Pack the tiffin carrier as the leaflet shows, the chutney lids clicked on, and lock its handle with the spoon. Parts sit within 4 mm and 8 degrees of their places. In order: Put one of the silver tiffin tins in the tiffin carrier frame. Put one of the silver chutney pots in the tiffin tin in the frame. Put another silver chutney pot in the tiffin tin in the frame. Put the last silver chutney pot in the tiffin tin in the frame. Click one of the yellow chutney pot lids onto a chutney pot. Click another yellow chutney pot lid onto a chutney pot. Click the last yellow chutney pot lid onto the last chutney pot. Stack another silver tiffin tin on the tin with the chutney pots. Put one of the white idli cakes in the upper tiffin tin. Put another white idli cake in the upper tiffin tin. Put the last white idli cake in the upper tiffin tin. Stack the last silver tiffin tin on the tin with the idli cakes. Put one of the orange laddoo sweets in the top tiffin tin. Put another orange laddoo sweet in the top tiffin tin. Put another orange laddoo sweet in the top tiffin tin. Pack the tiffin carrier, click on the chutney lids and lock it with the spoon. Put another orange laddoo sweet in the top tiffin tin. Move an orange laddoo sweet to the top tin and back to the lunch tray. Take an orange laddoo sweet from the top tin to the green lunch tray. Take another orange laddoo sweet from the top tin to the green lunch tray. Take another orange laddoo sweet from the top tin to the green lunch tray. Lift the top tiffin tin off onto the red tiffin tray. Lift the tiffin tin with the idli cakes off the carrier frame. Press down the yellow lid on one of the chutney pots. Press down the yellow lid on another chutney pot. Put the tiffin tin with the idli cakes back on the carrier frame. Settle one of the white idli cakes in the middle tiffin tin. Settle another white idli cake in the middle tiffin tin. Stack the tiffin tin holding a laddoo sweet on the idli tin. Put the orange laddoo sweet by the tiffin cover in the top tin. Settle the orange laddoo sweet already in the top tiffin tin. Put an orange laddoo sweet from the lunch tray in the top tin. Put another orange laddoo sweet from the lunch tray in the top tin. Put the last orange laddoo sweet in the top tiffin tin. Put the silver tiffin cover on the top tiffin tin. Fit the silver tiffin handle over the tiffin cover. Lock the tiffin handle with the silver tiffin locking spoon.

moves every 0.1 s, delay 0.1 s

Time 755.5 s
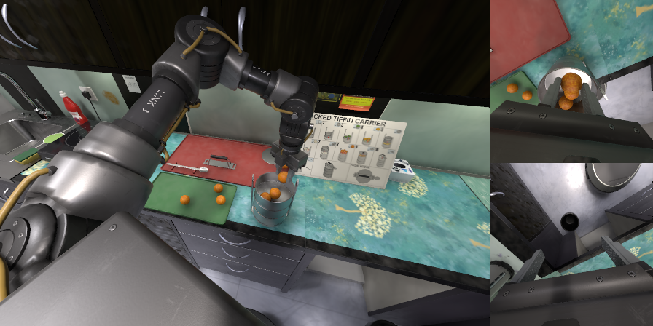C544 R651587222500600500416500554110e623492170 L534618354501600500561500421039e477523353 E533544

L462477515504510494500
L450482517505513491500
L443490516505514490500
L441499513505514489500
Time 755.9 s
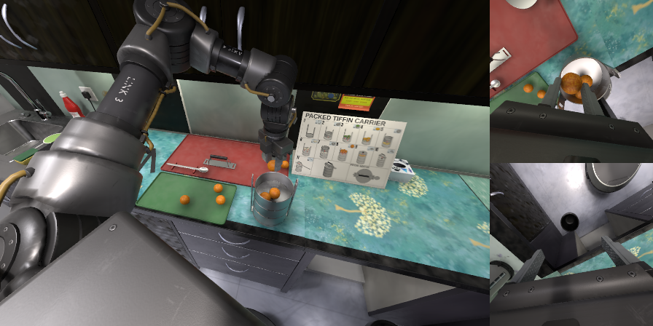C544 R651587222500600500416500554110e623492171 L521609359508600505551500414039e458516354 E533544

L442509506504515488500
L445517498502515487500
L448524490500514485500e407548488
L451529485498514484500
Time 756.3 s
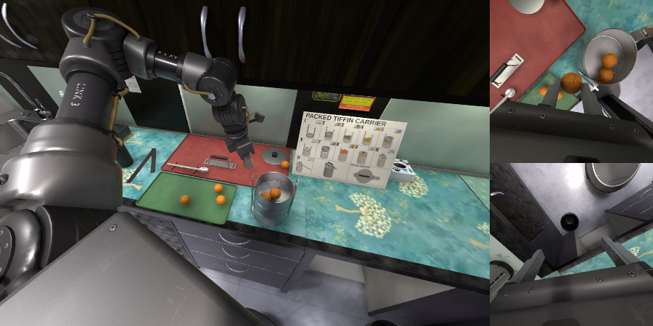C544 R651587222500600500416500554110e623492170 L499611362525597507533498406039e424523354 E533544

L455534480497514484500
L459537477496514483500e428556464
L463542476496514484500e438551462
L466544478497514484500e452542463
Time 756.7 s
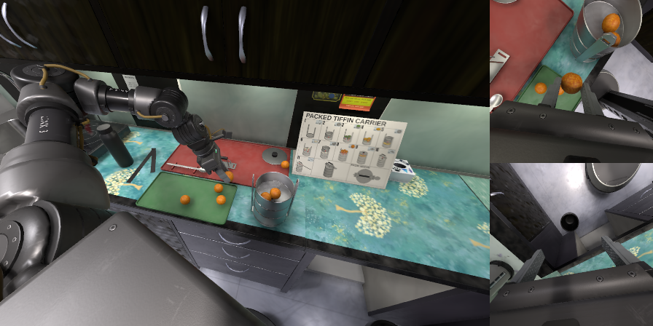C544 R651586222500600500416500554110e623492170 L482624355545589497513490401039e393544345 E533544

L469548480498514485500e467530469
L470548483499513487500e479522477
L474545488500511489500e490516487
L479537491500509491500
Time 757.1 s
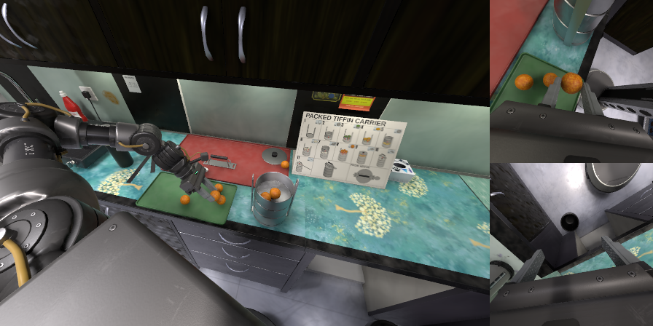C544 R651586222500600500416500554110e623492170 L470641347560578485493486401039e378557333 E533544

L487525495500506494500
L493515497500504497500
L498505499
L499501499
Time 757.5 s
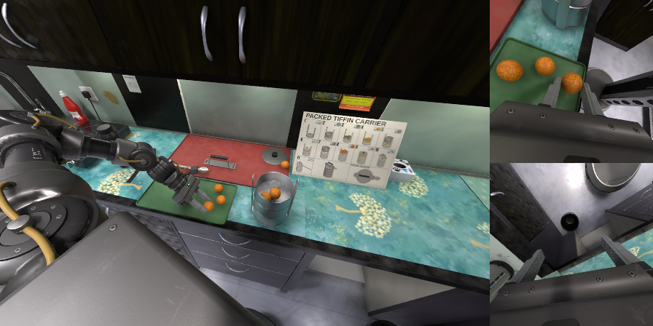C544 R651587222500600500416500554110e623492170 L464653345565573479483487402039e378560332 E533544

hold
hold
L500500500
L500501500500500499500
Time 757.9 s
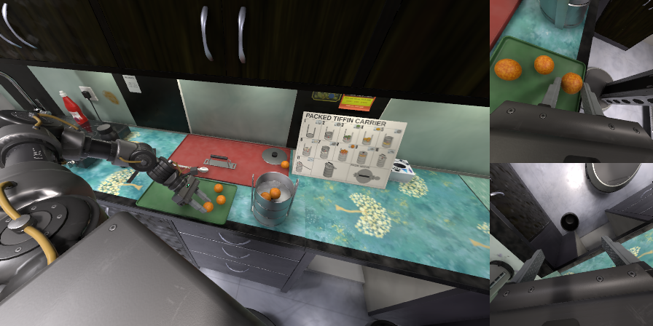C544 R651587222500600500416500554110e623492170 L463653344565573479482487402039e378560332 E533544

L500503500
L500506500500500496500
L500510500499500493500
L500512500499500493500
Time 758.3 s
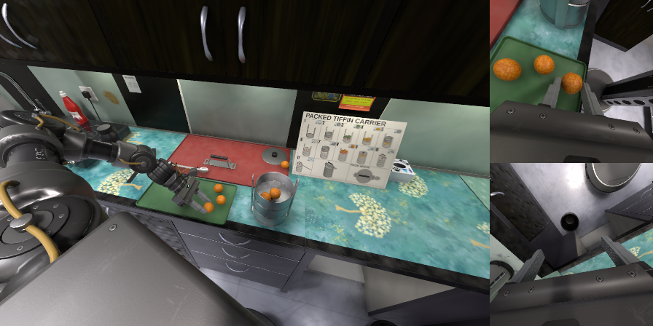C544 R651587222500600500416500554110e623492170 L463654345568570478482488402039e378561332 E533544

L500513500500500495500e503510501
L500510500
L499507499
L500503500
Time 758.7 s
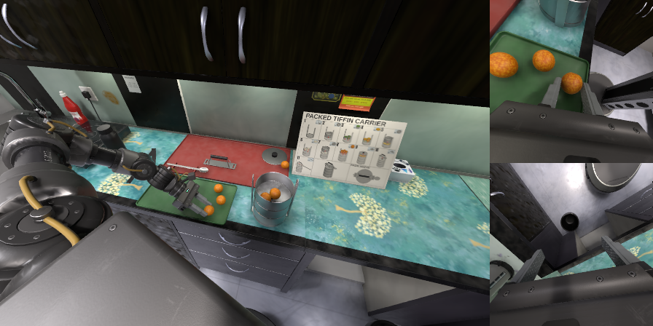C544 R651587222500600500416500554110e623492170 L463659344572566478481488403039e379564333 E533544

hold
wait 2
L500500500500500501510
hold
hold
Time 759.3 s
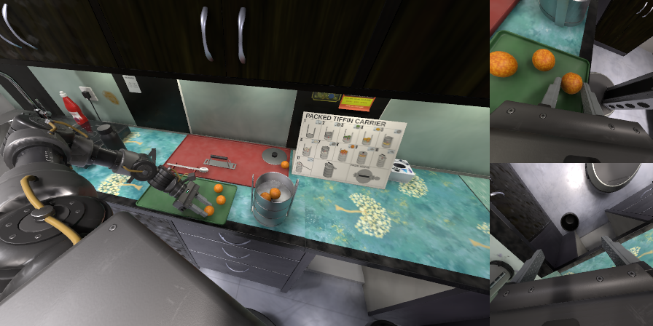C544 R651587222500600500416500554110e623492170 L463660344572566478481488403039e379564333 E533544

hold
hold
L500500500500500501500
L500500500501500505500
